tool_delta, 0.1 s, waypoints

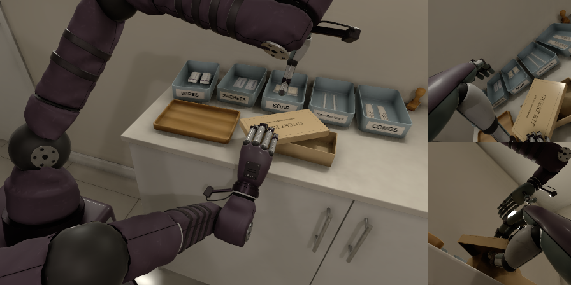R 131 453 595, 38 1 93, 0 -100 1, 16, tips 15 23 140, 21 54 141, 4 55 141, -12 55 136, -27 58 121. L 178 283 612, -6 97 22, -32 19 -93, 114, tips 15 48 120, 21 -133 124, 4 -134 123, -13 -134 119, -31 -131 102. Camera 516, 1 63 78, 100 -2 0

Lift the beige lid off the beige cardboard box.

R500500500497499500487t500508500i500493500m500493500r500493500l500493500 L500500501500500501500t500500501i500500500m500501501r500500500l500498498
